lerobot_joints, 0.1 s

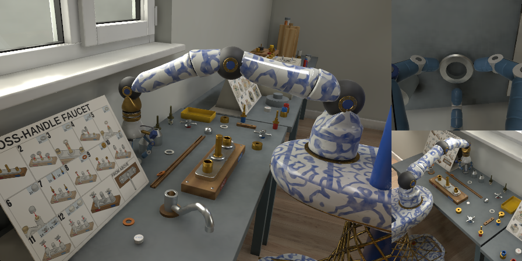R joints -12 71 3 44 -5 66 -35, 681 139 20, -1 -2 -100, 64 77 -2, 55, tips 0 -36 137, 31 17 137, -31 18 137. Torso joints 476. Base. Camera 127 1008 556, 33 -86 -38, -93 -37 5
{"j1.pos": -11.8, "j2.pos": 70.6, "j3.pos": 3.3, "j4.pos": 44.3, "j5.pos": -4.5, "j6.pos": 65.8, "j7.pos": -35.3, "grip.pos": 39, "thumb_x.pos": 0.0, "thumb_y.pos": -35.7, "thumb_z.pos": 137.2, "index_x.pos": 30.6, "index_y.pos": 17.4, "index_z.pos": 136.7, "middle_x.pos": -31.1, "middle_y.pos": 18.0, "middle_z.pos": 137.0, "t1.pos": 476.4, "forward.pos": 0.0, "left.pos": 0.0, "turn_left.pos": 0.0}

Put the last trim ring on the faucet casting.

{"j1.pos": -11.8, "j2.pos": 72.7, "j3.pos": 3.2, "j4.pos": 43.5, "j5.pos": -4.6, "j6.pos": 64.4, "j7.pos": -35.4, "grip.pos": 39, "thumb_x.pos": 0.0, "thumb_y.pos": -35.5, "thumb_z.pos": 137.0, "index_x.pos": 30.7, "index_y.pos": 17.4, "index_z.pos": 136.6, "middle_x.pos": -31.2, "middle_y.pos": 18.0, "middle_z.pos": 137.0, "t1.pos": 476.4, "forward.pos": 0.1, "left.pos": 0.1, "turn_left.pos": 0.0}
